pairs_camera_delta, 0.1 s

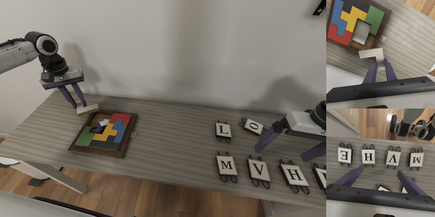R 381 141 449, 0 67 74, -97 -17 15, 128. L -364 -20 610, 0 67 74, -91 30 -28, 26. Base. Camera 1261, 0 -67 -74

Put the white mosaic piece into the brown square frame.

R: position x=+0 y=+0 z=+0 | L: position x=+19 y=+4 z=-3 rotation rx=+0.0 ry=+14.2 rz=+14.8 grip=-12 | base forward=+0 left=+0 turn_left=+0.0
